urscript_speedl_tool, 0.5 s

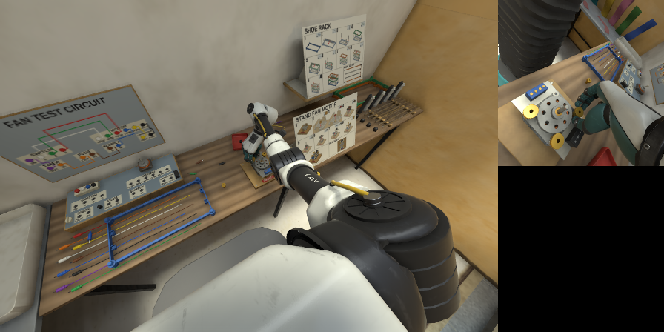R 20 660 509, 0 100 0, -68 0 -73, 19, tips 15 30 125, 24 65 126, 6 64 126, -10 40 66, -22 39 60. Base. Head -29 55. Camera 1553, 0 82 57, 100 0 0

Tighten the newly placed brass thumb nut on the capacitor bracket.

speedl(in_tool([0.000, 0.000, 0.000, 0.01, 0.00, 1.43]), a=5)
rq_move(254)
set_thumb([0.002, 0.016, -0.005])
set_index([-0.001, -0.009, -0.002])
set_middle([-0.001, -0.008, -0.004])
set_ring([-0.001, 0.001, -0.003])
set_little([0.001, 0.000, -0.002])
set_base([0.000, 0.000, 0.000])
set_head([0.00, 0.00])
